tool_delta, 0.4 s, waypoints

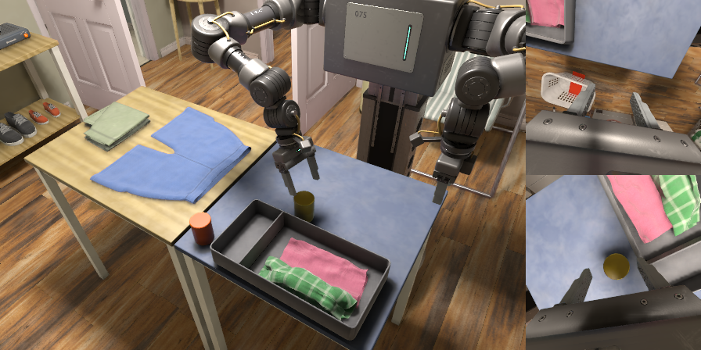R 62 777 815, 26 92 -30, -75 0 -66, 80. L 384 701 690, 0 100 0, 57 0 82, 63. Camera 913, -5 67 74, 100 7 0

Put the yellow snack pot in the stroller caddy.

R472500561 L500500500
